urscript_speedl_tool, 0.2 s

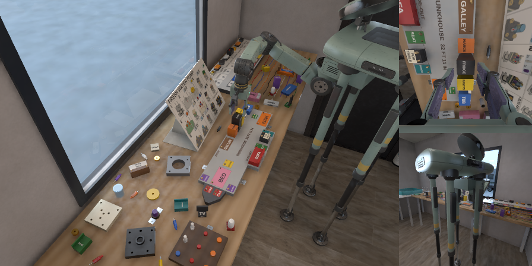R 186 880 1090, 0 100 0, -90 0 44, 49. Base. Camera 1814, 0 69 73, 100 0 0

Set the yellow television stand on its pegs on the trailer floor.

speedl(in_tool([-0.184, 0.010, -0.087, 0.00, 0.00, -0.18]), a=5)
rq_move(150)
set_base([0.000, 0.000, 0.00])
